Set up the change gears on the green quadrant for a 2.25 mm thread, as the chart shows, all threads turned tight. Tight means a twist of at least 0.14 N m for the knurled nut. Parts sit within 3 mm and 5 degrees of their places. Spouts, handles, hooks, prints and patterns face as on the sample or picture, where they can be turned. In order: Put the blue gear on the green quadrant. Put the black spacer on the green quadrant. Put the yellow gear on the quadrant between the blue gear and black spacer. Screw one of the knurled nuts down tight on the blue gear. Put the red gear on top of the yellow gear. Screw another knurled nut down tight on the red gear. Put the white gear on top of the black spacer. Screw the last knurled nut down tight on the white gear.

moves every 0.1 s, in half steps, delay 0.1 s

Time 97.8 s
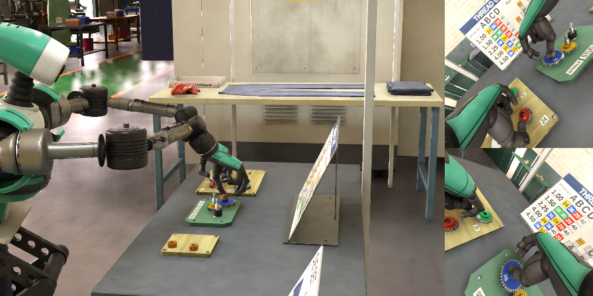C513 R505640711500600500597500523026t519531623i524572625m506572625r490540566l479539559e446585626 L495643755500600500409500542021t517478606i517428607m506456574r490460567l478461559e396585797

R515502494t473483497
R521502492
R520502498t493504498
R517500496t514507503
R511496491t520508504
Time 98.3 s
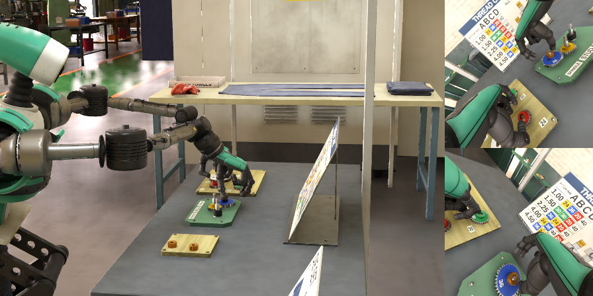C513 R509641710500600499597500523043t490514620i524572625m506572625r490540566l479539559e445586628 L496642753500600500410500543021t517478606i517428607m506456574r490460567l478461559e396585797

R505488491500488500500t520508503
R494478497502472500500t519507502
R468482494502464500500t517505501e502490452
R441492487500460500500t514501500
R447498490500444500500t513496501
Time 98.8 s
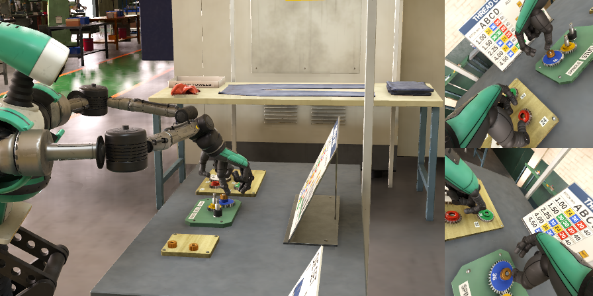C513 R507638707501600499591500542029t511528623i524572625m506572625r490540566l479539559e446585622 L496642754500600500409500542021t517478606i517428607m506456574r490460567l478461559e396585797

R474498497500424500500t506496501e499508462
R496500500500414502500t496497500e500514486
R502498500500412500500t493498500
R500500500502416500500
R500508496506434497500
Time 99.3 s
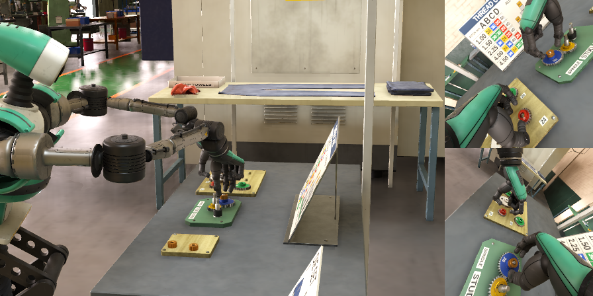C513 R501638707500600499547501588035t518522624i524572625m506572625r490540566l479539559e446589615 L495643754500600500409500542021t517478606i517428607m506456574r490460567l478461559e396585797

R498518496513458495500
R500514496510480497500
hold
hold
hold
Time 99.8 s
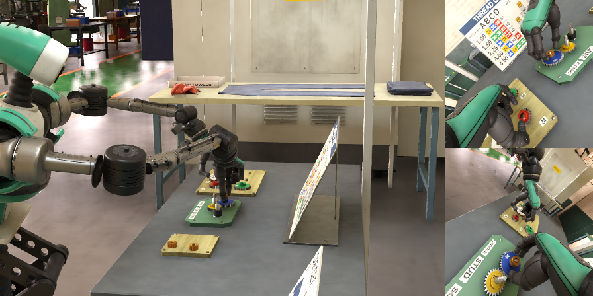C513 R502640706501600506514494599035t515522624i524572625m506572625r490540566l479539559e445595617 L495642754500600500409500542021t517478606i517428607m506456574r490460567l478461559e396585797

hold
R500500500500532502500
R500500500500568504500e501470462
R498498498501580506500
R496498500501580506500e500488484
R498500502501582506500e500516504
